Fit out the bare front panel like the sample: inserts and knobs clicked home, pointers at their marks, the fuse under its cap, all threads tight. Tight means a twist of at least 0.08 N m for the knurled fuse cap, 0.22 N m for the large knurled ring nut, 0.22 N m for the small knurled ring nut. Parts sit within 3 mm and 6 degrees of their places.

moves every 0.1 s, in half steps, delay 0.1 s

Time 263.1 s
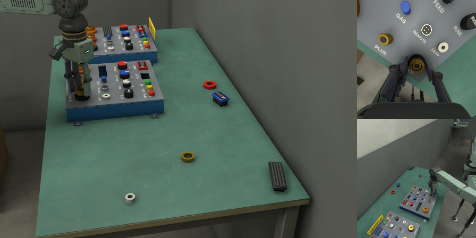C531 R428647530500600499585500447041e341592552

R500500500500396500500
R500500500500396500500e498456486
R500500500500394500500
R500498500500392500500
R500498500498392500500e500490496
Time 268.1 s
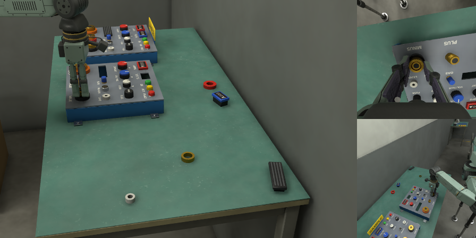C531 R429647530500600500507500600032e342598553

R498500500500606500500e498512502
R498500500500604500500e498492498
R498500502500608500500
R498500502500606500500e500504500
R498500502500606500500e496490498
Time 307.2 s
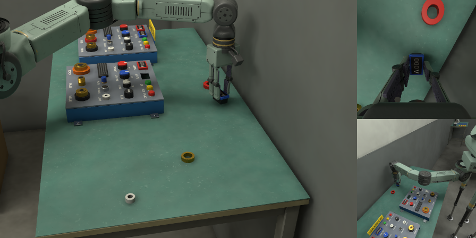C531 R531655545501600500588499547031e440594549

R439448525500510500500
R428452528500510502500
R422458529500510502500
R420464529500510502500
R420468531500510502500
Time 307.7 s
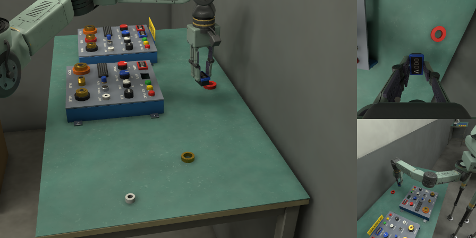C531 R515643551501600501592499539031e424587556

R420472531498510502500
R418476533498510502500
R416478530500510502500
R416482530500510502500
R416490532500510500500
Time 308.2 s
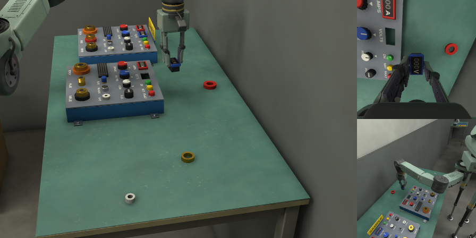C531 R493635559501600500595499530031e402583561

R418504533500510500500
R424520529500510502500
R453536519500510502500
R481546508500508502500
R498540500
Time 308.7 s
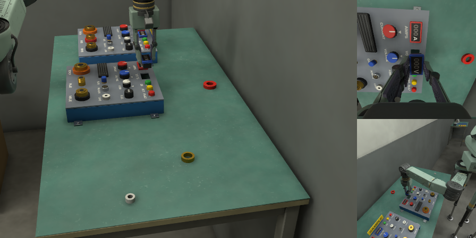C531 R473638567501600501598499521031e382585563

R500526500500502500500
hold
R500502500
hold
hold
R500504498
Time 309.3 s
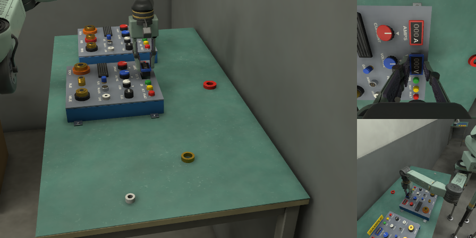C531 R472644567500600500598500519031e382588564

R500510496
R500512496
R500510498
R500514500
R500518500
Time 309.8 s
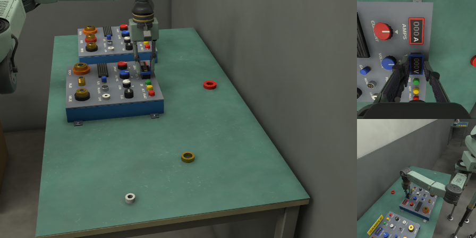C531 R473646566500600500598500519031e382589564

R500518500
R500516500
R500514500
R500514500
R500516500
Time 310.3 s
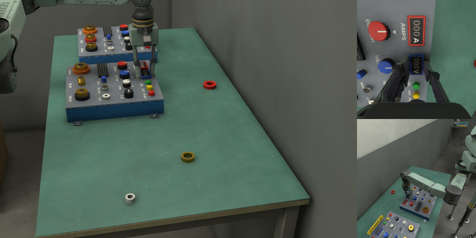C531 R472650566501600500598499519031e382591564

R500520500
R500524500
R500528500
R500534500
R502536500
hold
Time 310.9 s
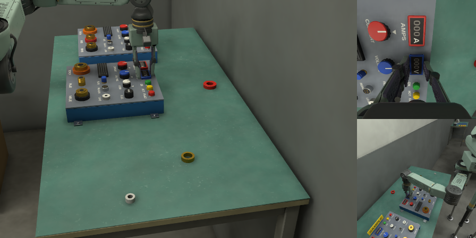C531 R472650566501600500598499519031e382592564

hold
R500524500
R500510500
R500504500
R502498500
hold
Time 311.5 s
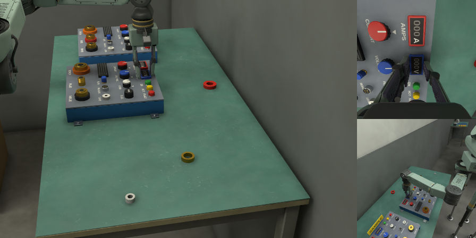C531 R472650566501600500598499519031e381591564

hold
R502496500500500502510
hold
hold
R500500500
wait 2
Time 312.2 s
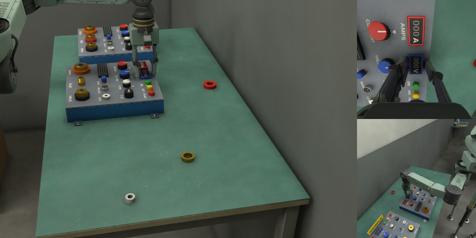C531 R473650566500600500598500519041e382591564

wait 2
R500486500
R500470500
R510452501
R524444503500500500517
R550462506
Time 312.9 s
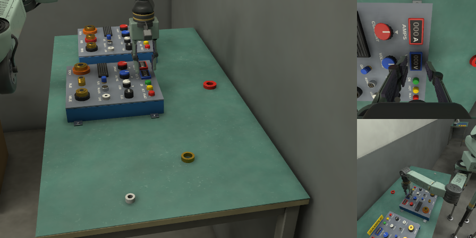C531 R474642567500600500598500519041e385587563

R573486511
R583504510
R587512510
R585516510
R585520510
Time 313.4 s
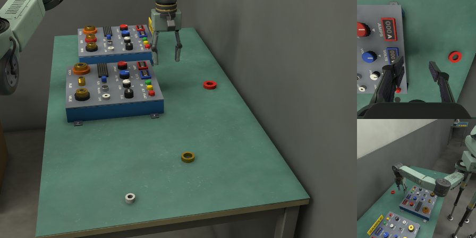C531 R494640569500600500598500519058e407588562

R583526512
R583530512
R583534512
R579538509
R565542510502498498500
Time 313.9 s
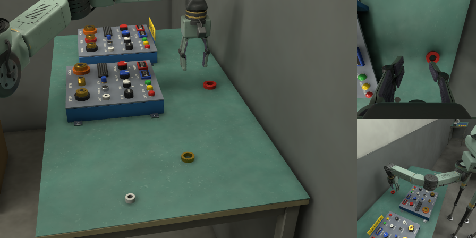C531 R514646571500600499598501519058e425592557

R549542508
R530536505
R516530502
R504516502
hold
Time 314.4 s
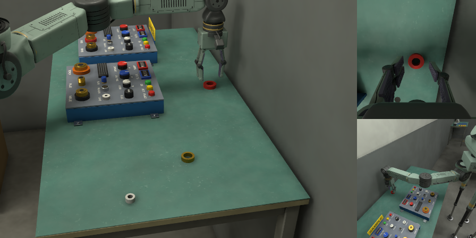C531 R526656573500600500598500520058e438598551

hold
hold
R500508496
R501518494
R500524496
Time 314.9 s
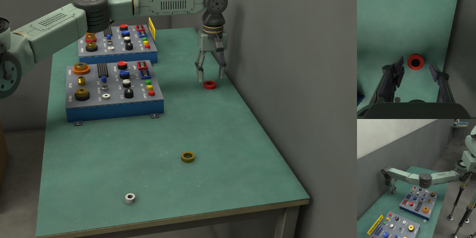C531 R526658572500600500598500520058e437599552

R500522500
R498518500
R498516500
hold
hold
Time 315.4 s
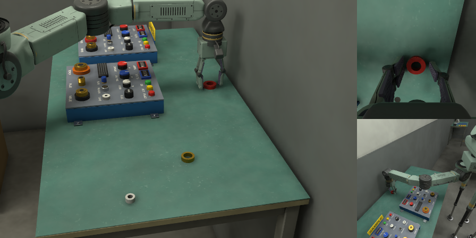C531 R525663572500600500598500520058e437601552

R502500500500500500479
hold
hold
hold
hold
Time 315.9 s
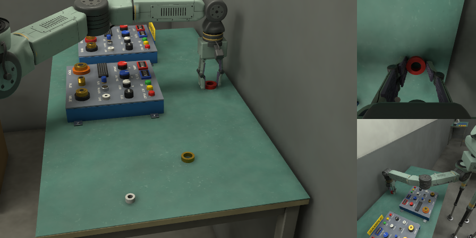C531 R526663572500600500598500520042e437601552

hold
hold
R500500500500500500493
R500500500500500500504
hold
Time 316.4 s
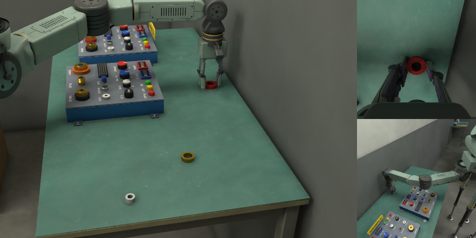C531 R526663572500600500598500520042e437601552

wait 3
R498486500
R494468497
R480450496
R464440494
R443440489
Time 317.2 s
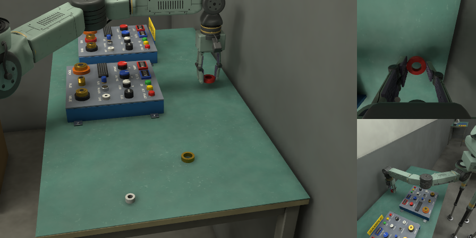C531 R523655571500600501598499520042e435598553

R427444483
R414454482
R412462480
R408468481
R404472479
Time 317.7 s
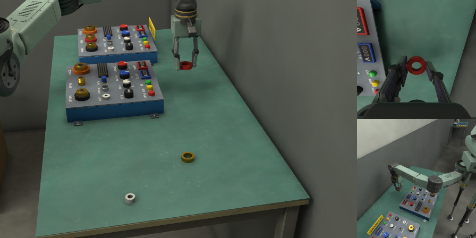C531 R502642567501600501598499520042e414589560

R404478479
R404482481
R402486480
R404488481
R404490479
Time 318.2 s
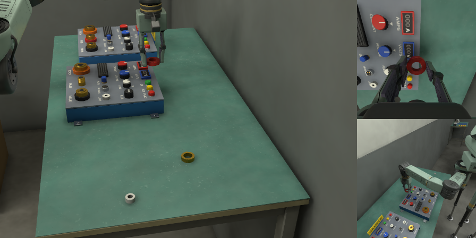C531 R474637561501600501598499520042e383584563

R404492479
R402496478
R400500478
R404502481
R404506481e404506462
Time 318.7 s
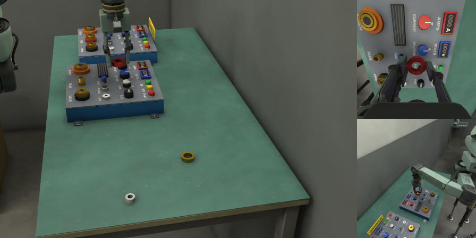C531 R450636556501600501598499520042e362584559

R406512481
R412516482
R429520484
R447522488
R468522494
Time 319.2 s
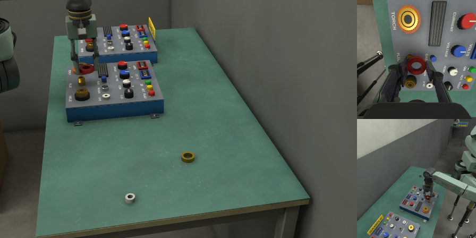C531 R426641551501600501598499520042e336589547

R486518498
R496510500
hold
hold
R498504500
R498510502
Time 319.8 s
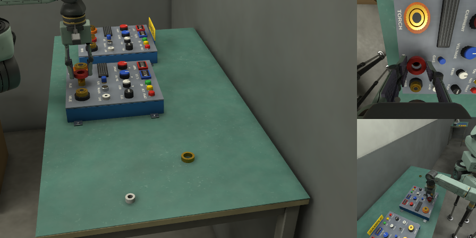C531 R425643551500600500598500520042e335591546

R498512502
R500510500
R500512500
R500514500
R500516500
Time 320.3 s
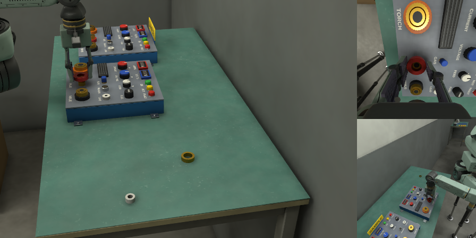C531 R424646551500600500598500520042e334592546

R500516500
R500516500
R500516500
R500512500
R500506500
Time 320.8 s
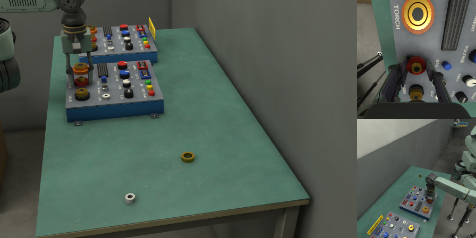C531 R424650551500600500598500520042e334594546

R500504500
hold
hold
R500504500500500500511
hold
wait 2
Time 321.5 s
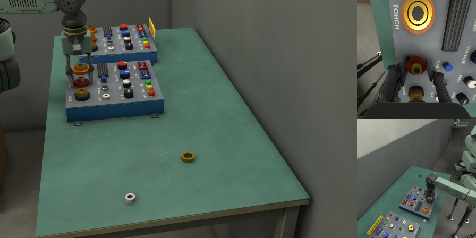C531 R424651551500600500598500520049e334595546

hold
hold
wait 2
R500486500
R500470498500498500500
R507450493500494500500
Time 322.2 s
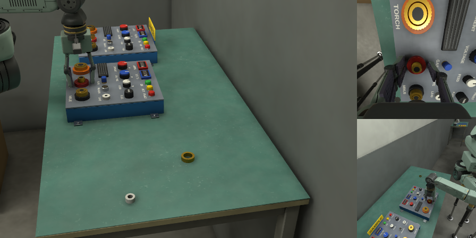C531 R424648551500600500598500521053e334593546

R518440482500488500495
R543448461500486500500
R566466439500486500500
R577484427498486500500
R580492423498486500500
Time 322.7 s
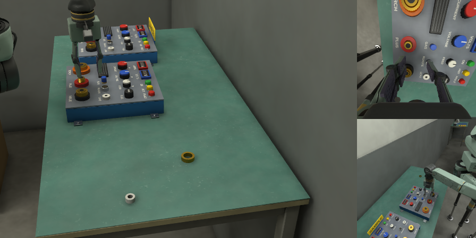C531 R435637541500600501595500531048e343584549

R580498423500486500500
R580504423500486498500e609486535
R580508423498486498500e615504536
R579510425498486498500e623520533
R579512425500484498500e625508519
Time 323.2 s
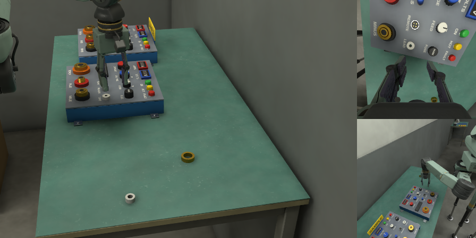C531 R456637520500600500590500543048e371577559

R580514423498484500500e626498505
R579514425498486500500e627514501
R579516427500486498500e624518492
R579522425500486498500
R577522427500486498500
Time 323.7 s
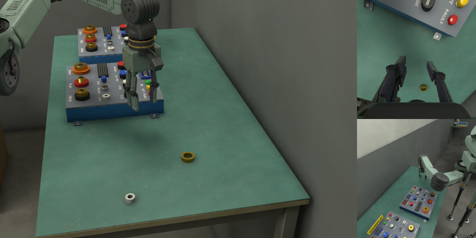C531 R479642498500600500583500556048e412579558

R575524426500486498500
R577528427498486498500
R575532430498486498500
R570534436500486498500
R554534450500486498500
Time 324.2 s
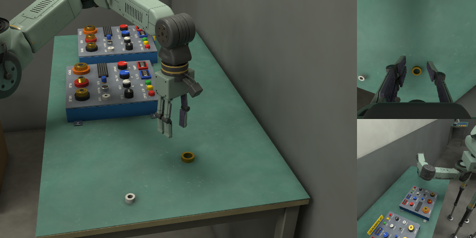C531 R497649480499600500575500566048e434580548

R541534463498486498500
R527530477498488498500
R513524491500490498500
R504514496
R502504500
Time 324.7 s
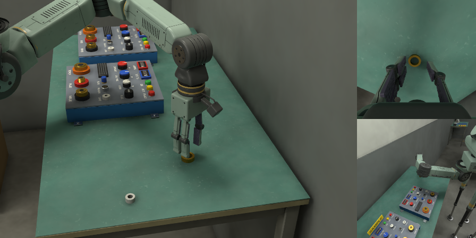C531 R505657473500600500568500574048e447583541

hold
hold
R496508500
R494516497
R494522497
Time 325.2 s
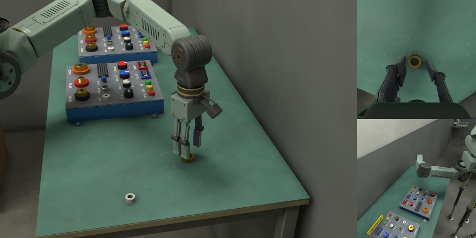C531 R504658473501600500568499574048e447584541

R498522500
R500520500
R500514500
R500508500
hold
